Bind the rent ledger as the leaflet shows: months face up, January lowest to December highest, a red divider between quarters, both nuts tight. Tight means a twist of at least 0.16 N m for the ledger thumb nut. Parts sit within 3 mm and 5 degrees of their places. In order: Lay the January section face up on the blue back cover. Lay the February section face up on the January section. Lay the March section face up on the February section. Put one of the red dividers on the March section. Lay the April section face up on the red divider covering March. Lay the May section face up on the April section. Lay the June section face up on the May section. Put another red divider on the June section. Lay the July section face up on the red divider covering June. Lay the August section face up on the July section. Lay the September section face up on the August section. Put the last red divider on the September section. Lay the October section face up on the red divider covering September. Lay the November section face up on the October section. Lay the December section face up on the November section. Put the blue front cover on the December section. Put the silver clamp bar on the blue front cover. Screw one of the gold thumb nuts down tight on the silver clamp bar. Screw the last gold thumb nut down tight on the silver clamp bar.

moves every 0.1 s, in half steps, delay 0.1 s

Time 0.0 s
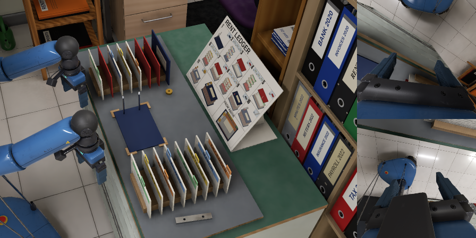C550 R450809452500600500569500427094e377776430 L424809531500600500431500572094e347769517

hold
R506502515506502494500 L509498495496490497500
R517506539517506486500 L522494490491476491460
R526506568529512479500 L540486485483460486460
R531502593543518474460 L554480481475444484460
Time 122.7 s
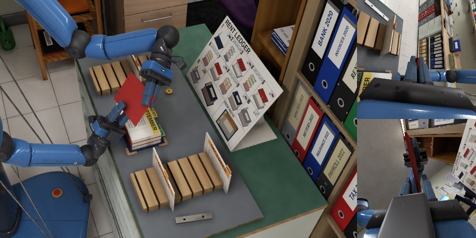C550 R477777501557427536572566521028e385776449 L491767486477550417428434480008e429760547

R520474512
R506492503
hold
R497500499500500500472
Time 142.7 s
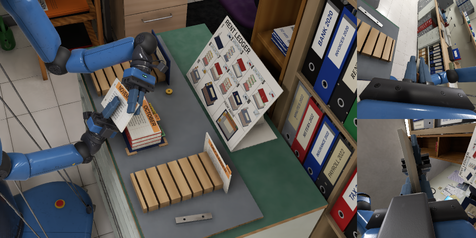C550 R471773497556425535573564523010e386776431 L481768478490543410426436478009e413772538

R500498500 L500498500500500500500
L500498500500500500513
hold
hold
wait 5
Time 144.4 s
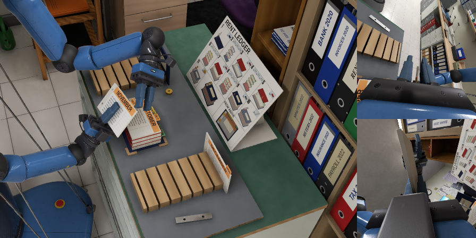C550 R469780498567434534564575518009e384776429 L493768482494549413421444474022e422768538

R520528528493508536500 L598546500518498471500
R517526527493508536500 L600546499520496470500
R516528528493508536500 L601546501520496470500
R513528527493508536500 L598546500518498471500
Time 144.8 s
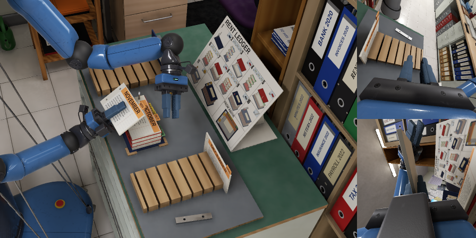C550 R474787504585457532542590510009e383776426 L515778482507560420412466467022e434761536

R515528526493508536500 L598546500518498471500
R516528528494508538500 L599544502520496470500
R517530527494508538500 L597542501520496470500
R523532528492508534500 L581536501516496475500
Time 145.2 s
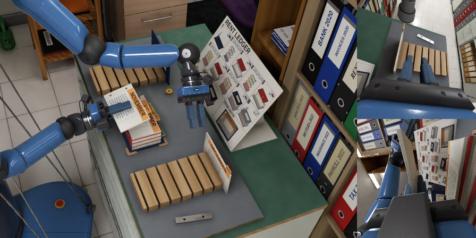C550 R477793510595484528515599504009e385776428 L537788482521567429408490463022e445752533

R528534530493506529500 L560526501511496482500
R533534527497504520500 L532514500508498489500
R537528521499502510500
R525516511 L500500500
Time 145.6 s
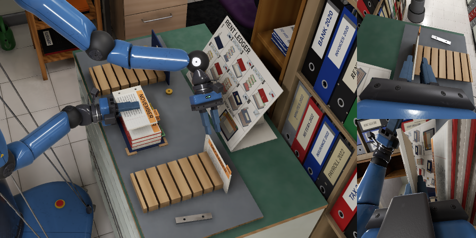C550 R485801516597499525500600500009e389776435 L545791482528569433408500462022e449748532

hold
hold
hold
hold
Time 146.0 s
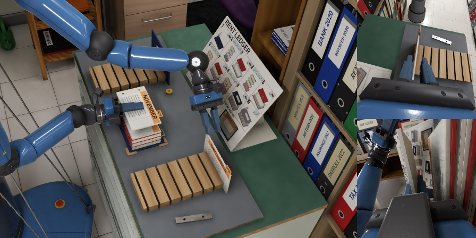C550 R486801516597500525500600500009e390776436 L545791482528569433408500461022e449748532

hold
L501520502501500502500
R497500499 L499542503
R499502498 L498562501504500503500
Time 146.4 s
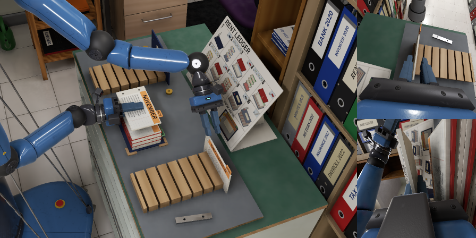C550 R485801516597500525500600500009e390776436 L545796483527570434408500462022e450747532

R499504498 L498572501505500502500
R499506498 L498566501505500502500
R500508500 L500550500505500502478
R500508500 L500526500
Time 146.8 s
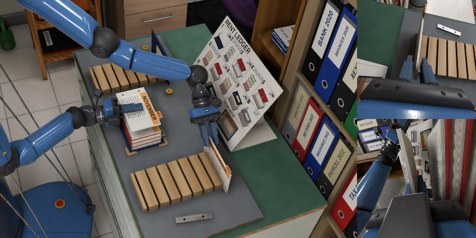C550 R485803516597500525500600500009e390776436 L545810483526573436408500462022e454742531

R500508500
R498506501 L498500501
hold
hold
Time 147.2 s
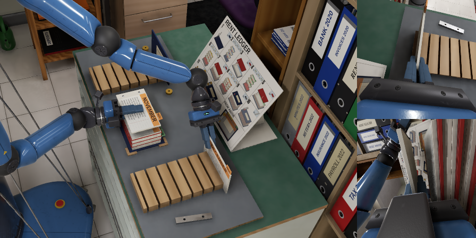C550 R485804516597500525500600500009e390776437 L545811483526573437408500462009e455742531

hold
hold
hold
R500500500500500500513
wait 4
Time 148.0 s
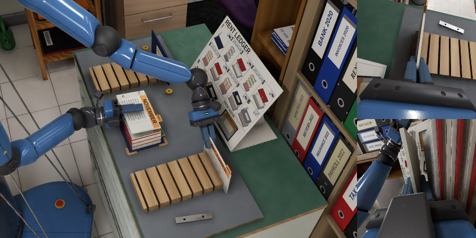C550 R485804516597500525500600500022e390776437 L545811483526573437408500462009e455742531

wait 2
R500500500
R500502500
hold
R499502498
R500500496
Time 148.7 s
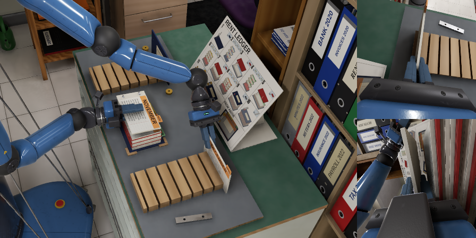C550 R485805516597500525500600500022e390776437 L545811483526573437408500462009e455742531

R511500478
R523500451
R531500425 L500484500497500499500
R538500412 L501458497496500497500
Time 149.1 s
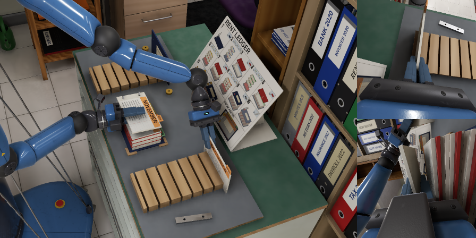C550 R489805508597500525500600500022e387776432 L545811483526573437408500462009e454743531

R538500412 L501428497494500497500
R533498420 L501404497491500496500
R513492438500500500506 L499390498488500495500
R485480460 L496386497486500496500
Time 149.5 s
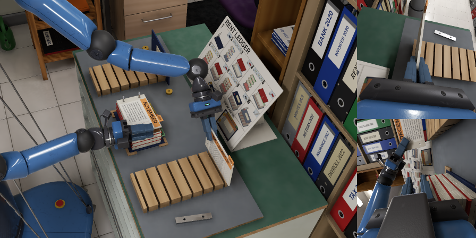C550 R497805490597500525500600500022e381776427 L545794482528569433408500461009e449749532

R463470470502500492500 L474402499487500505500
R453466469506500478500 L434434500486502519500
R453468469510500469500 L403464499484504529500
R457470472513500465500 L388484501485504534500
